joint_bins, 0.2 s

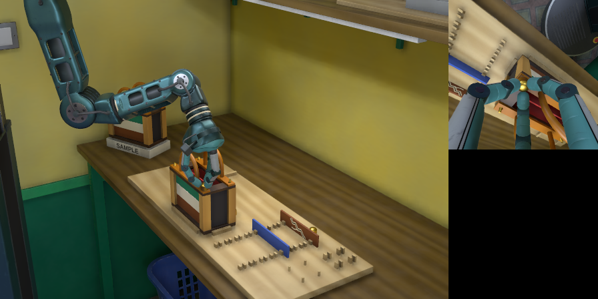R joints 9 5 106 -30 -83 -133, 432 -110 170, 1 0 -100, -50 86 0, 13, tips 0 -13 152, 13 8 153, -13 7 152. Torso joints 825. Base. Camera 332 -1420 813, 10 91 -39, 99 -12 -1

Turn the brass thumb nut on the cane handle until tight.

122 145 108 100 76 202 22 128 127 129 128 128 128 128 128 128 128 128 128 128
